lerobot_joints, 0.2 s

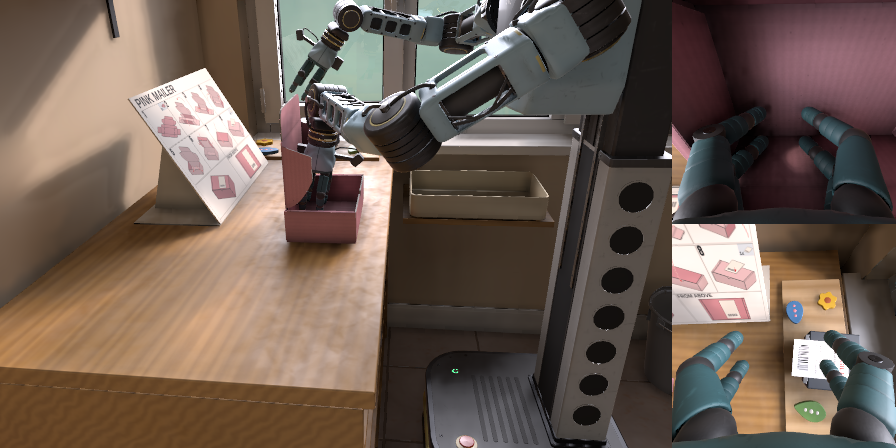R joints 32 70 -24 105 61 -71 115, 561 -408 944, 57 -2 -82, -4 -100 0, 84, tips 19 -50 131, 19 50 131, -19 50 131, -19 -49 131. L joints 54 5 -74 77 43 -88 -26, 485 -36 764, 18 0 -98, 3 100 0, 36, tips 19 26 131, 19 -26 131, -19 -26 131, -19 25 131. Torso joints 654. Base. Camera 313 991 1181, 11 -90 -41, -99 -11 -3
{"right_j1.pos": 31.7, "right_j2.pos": 70.2, "right_j3.pos": -24.3, "right_j4.pos": 104.6, "right_j5.pos": 61.0, "right_j6.pos": -70.8, "right_j7.pos": 115.4, "right_grip.pos": 75, "right_thumb_x.pos": 18.6, "right_thumb_y.pos": -50.4, "right_thumb_z.pos": 130.9, "right_index_x.pos": 18.6, "right_index_y.pos": 49.6, "right_index_z.pos": 131.0, "right_middle_x.pos": -18.6, "right_middle_y.pos": 49.8, "right_middle_z.pos": 131.2, "right_ring_x.pos": -18.6, "right_ring_y.pos": -49.5, "right_ring_z.pos": 131.0, "left_j1.pos": 54.1, "left_j2.pos": 5.3, "left_j3.pos": -73.6, "left_j4.pos": 76.9, "left_j5.pos": 43.2, "left_j6.pos": -87.8, "left_j7.pos": -26.0, "left_grip.pos": 32, "left_thumb_x.pos": 18.6, "left_thumb_y.pos": 25.9, "left_thumb_z.pos": 131.4, "left_index_x.pos": 18.6, "left_index_y.pos": -26.3, "left_index_z.pos": 130.9, "left_middle_x.pos": -18.6, "left_middle_y.pos": -25.7, "left_middle_z.pos": 131.0, "left_ring_x.pos": -18.6, "left_ring_y.pos": 25.5, "left_ring_z.pos": 130.9, "t1.pos": 653.5, "forward.pos": 0.0, "left.pos": 0.0, "turn_left.pos": 0.0}

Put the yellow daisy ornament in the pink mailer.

{"right_j1.pos": 31.8, "right_j2.pos": 70.2, "right_j3.pos": -24.4, "right_j4.pos": 104.6, "right_j5.pos": 61.0, "right_j6.pos": -70.9, "right_j7.pos": 115.4, "right_grip.pos": 76, "right_thumb_x.pos": 18.6, "right_thumb_y.pos": -50.3, "right_thumb_z.pos": 130.9, "right_index_x.pos": 18.6, "right_index_y.pos": 49.8, "right_index_z.pos": 131.0, "right_middle_x.pos": -18.6, "right_middle_y.pos": 49.7, "right_middle_z.pos": 131.0, "right_ring_x.pos": -18.6, "right_ring_y.pos": -49.8, "right_ring_z.pos": 130.9, "left_j1.pos": 54.1, "left_j2.pos": 5.3, "left_j3.pos": -73.6, "left_j4.pos": 76.9, "left_j5.pos": 43.3, "left_j6.pos": -87.7, "left_j7.pos": -26.0, "left_grip.pos": 32, "left_thumb_x.pos": 18.6, "left_thumb_y.pos": 26.0, "left_thumb_z.pos": 131.4, "left_index_x.pos": 18.6, "left_index_y.pos": -26.4, "left_index_z.pos": 130.9, "left_middle_x.pos": -18.6, "left_middle_y.pos": -26.2, "left_middle_z.pos": 130.5, "left_ring_x.pos": -18.6, "left_ring_y.pos": 25.8, "left_ring_z.pos": 130.9, "t1.pos": 653.5, "forward.pos": 3.4, "left.pos": -8.0, "turn_left.pos": 0.0}
